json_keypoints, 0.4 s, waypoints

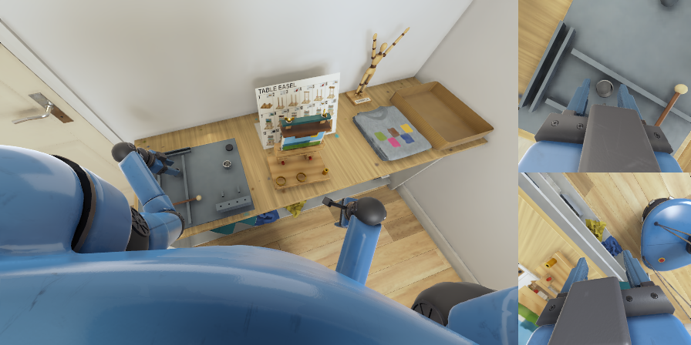R 360 -245 854, 25 -2 -97, -97 2 -25, 66. L 437 496 808, 32 -28 -90, -67 -75 0, 52. Base. Camera 94 14 1558, 47 10 -88, 21 -98 0
{"right": {"points": [330.6, -241.6, 970.0, 402.2, -245.3, 864.5, 318.5, -243.8, 843.1]}, "left": {"points": [399.3, 530.5, 916.2, 413.4, 469.6, 807.6, 461.3, 523.3, 807.6]}, "base": [0.0, 0.0, 0.000]}

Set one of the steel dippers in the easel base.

{"right": {"points": [330.5, -241.5, 970.3, 402.0, -245.2, 864.8, 318.4, -243.7, 843.4]}, "left": {"points": [398.4, 527.3, 887.5, 412.4, 466.9, 778.7, 460.4, 520.6, 778.8]}, "base": [0.1, 0.1, 0.000]}
